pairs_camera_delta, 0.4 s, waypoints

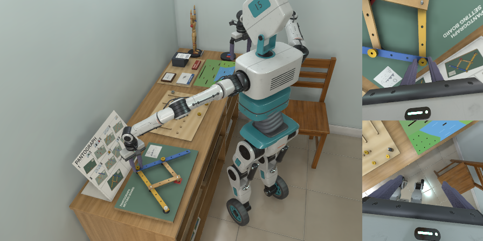R 389 -433 1986, 8 75 66, 84 -40 36, 128. L -242 261 1675, 8 75 66, -75 48 -45, 33. Base. Camera 1344, -8 -75 -66

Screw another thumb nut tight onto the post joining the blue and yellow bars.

R: position x=+0 y=+0 z=+0 | L: position x=+0 y=+0 z=+0 rotation rx=-2.4 ry=-22.6 rz=-19.8 grip=-14 | base forward=+0 left=+0 turn_left=+0.0
